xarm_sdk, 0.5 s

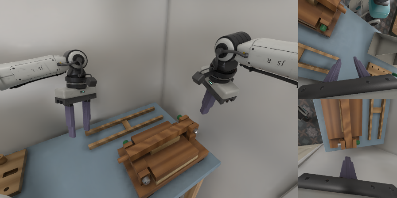R 612 43 197, 24 8 -97, 68 69 23, 0. L 346 439 141, -34 -10 -94, -94 -2 34, 51. Base. Camera 148 41 529, 73 38 -56, 47 -89 0
right.set_servo_cartesian([612.4, 42.6, 196.9, 166.9, 6.5, 133.8])
right.set_gripper_position(0)
left.set_servo_cartesian([345.6, 439.1, 141.3, 160.1, -5.2, -87.0])
left.set_gripper_position(340)
base.move(0.0, 0.0, 0.0)

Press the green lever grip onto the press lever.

right.set_servo_cartesian([617.0, 61.9, 144.7, 170.5, 6.9, 147.1])
right.set_gripper_position(2)
left.set_servo_cartesian([253.7, 507.5, 126.5, 155.6, 7.7, -72.8])
base.move(-0.1, -0.1, 0.0)
